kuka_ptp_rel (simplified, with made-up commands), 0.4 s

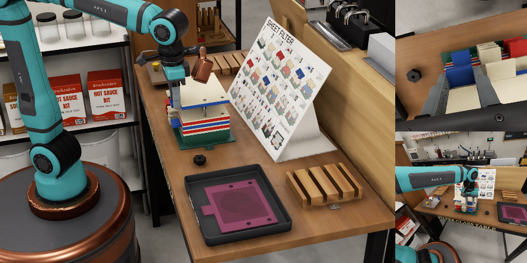R joints 48 -10 112 0 77 -38, 389 -362 138, 1 0 -100, 17 98 0, 35. Camera -73 -1692 897, 31 79 -52, 92 -39 -4

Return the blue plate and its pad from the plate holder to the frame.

PTP_REL {A1 -0.03, A2 0.16, A3 0.85, A4 0.00, A5 -1.00, A6 0.02}
GRIP(0.0)
